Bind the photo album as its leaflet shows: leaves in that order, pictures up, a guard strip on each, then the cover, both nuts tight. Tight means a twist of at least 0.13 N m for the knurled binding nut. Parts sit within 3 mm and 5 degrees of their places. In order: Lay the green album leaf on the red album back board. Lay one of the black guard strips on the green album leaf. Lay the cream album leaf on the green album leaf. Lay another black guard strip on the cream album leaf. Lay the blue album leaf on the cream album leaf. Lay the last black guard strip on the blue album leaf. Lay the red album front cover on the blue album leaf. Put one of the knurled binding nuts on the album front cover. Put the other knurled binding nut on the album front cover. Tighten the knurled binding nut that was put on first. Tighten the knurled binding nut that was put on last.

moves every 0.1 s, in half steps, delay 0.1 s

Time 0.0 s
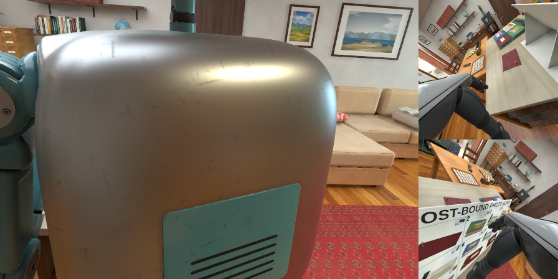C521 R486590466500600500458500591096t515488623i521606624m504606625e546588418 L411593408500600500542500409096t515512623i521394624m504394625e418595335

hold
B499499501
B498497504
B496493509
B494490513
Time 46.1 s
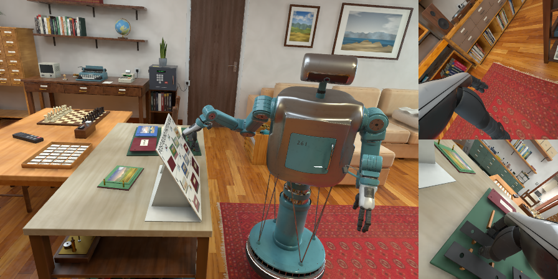C521 R481643588500600500400500500011t515533625i521559626m504559626e566621619 L658659466504599516526483595096t515512623i521394624m504394625e699649527

Rt499503499
R499502501500496500500t500499499i500503500m500504500
R496500501500488500500t501494500i501507500m500506500
R494500500500482500500t501493500i501508500
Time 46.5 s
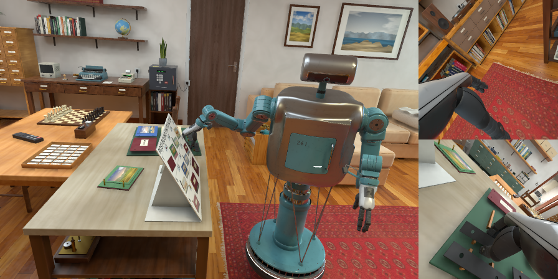C521 R481643589500600500400500499009t514536624i521559625m504560626e566621619 L658659466504599516526483595096t515512623i521394624m504394625e699649527

R494500500500482500500i501507500
R497500500500486500500i500503500
Rm500501500
Ri499498500
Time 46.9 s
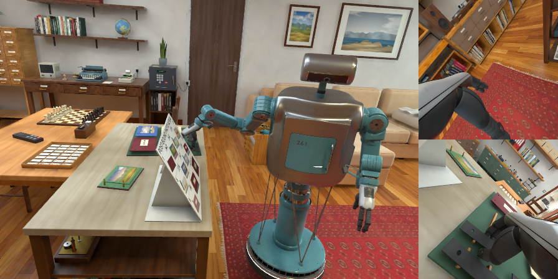C521 R480643589500600500401500486022t515529624i522567625m504565626e566619621 L658659466504599516526483595096t515512623i521394624m504394625e699649527

hold
Ri500498500
hold
hold
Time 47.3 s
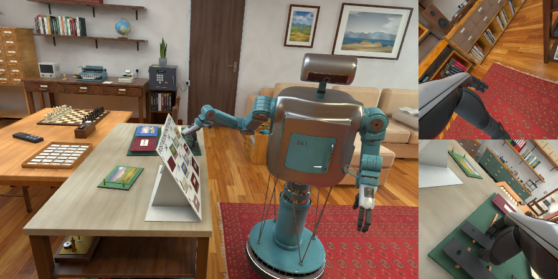C521 R480643589500600500401500486022t515529624i521566625m504565626e566619621 L658659466504599516526483595096t515512623i521394624m504394625e699649527

hold
R500502500
hold
hold
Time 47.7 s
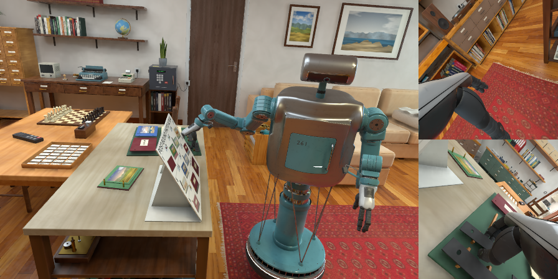C521 R480643589500600500401500486022t515529624i521565625m504565625e566619621 L658659466504599516526483595096t515512623i521394624m504394625e699649527

R497502500t500495500i500505500m500505500
R494500500t500494501i500507500m500507500
R494498500t500495500i500508500m500507499
R497496500i500505500m500503500
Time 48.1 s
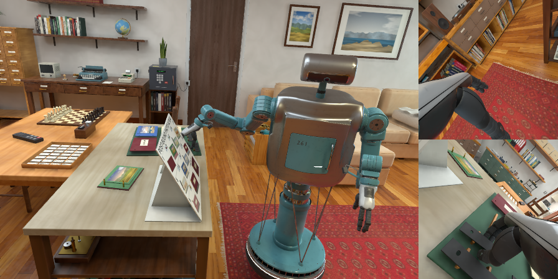C521 R479643588500600500401500486031t515524624i521570625m504570625e565619621 L658659466504599516526483595096t515512623i521394624m504394625e699649527

Ri500501500m501500500
R500496500i500498500m500499500
Rm500499500
hold
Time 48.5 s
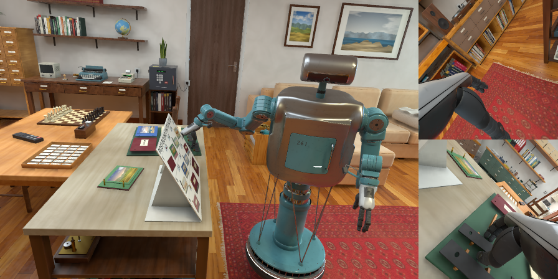C521 R479642588500600500401500486034t515523624i521572625m504572625e565619621 L658659466504599516526483595096t515512623i521394624m504394625e699649527

hold
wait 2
R499500499500496500500t500504500i500496500m500495500
R499500499500494500500
Ri500496500m500495500
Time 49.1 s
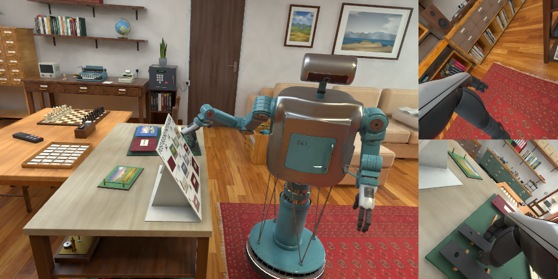C521 R479642588500600500401500484029t515525624i521569625m504569625e565618621 L658659466504599516526483595096t515512623i521394624m504394625e699649527

Rt500503500i500496500m500496500
Rt500503500i500496500
Rt500503500
Ri500499500
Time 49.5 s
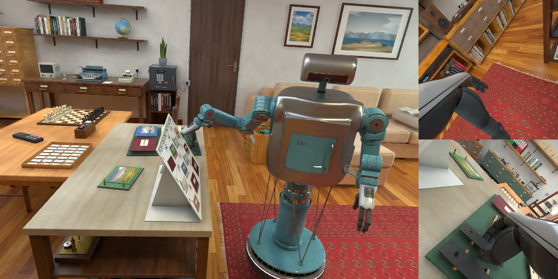C521 R479642588500600500401500483022t515528624i521564625m504565625e565618621 L658659466504599516526483595096t515512623i521394624m504394625e699649527

Rt501506499i500497499m500498499
Rt501508498i500496498
Rt501509498i500494499m500495499
hold
Ri499494499m500496499
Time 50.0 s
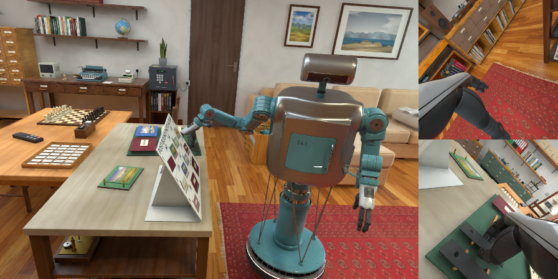C521 R479642588500600500401500483020t515529624i521563626m504564625e565618621 L658659466504599516526483595096t515512623i521394624m504394625e699649527

R500498500
R500496500t500508498
R500492500t500507498i500496498m500497499
R500486500
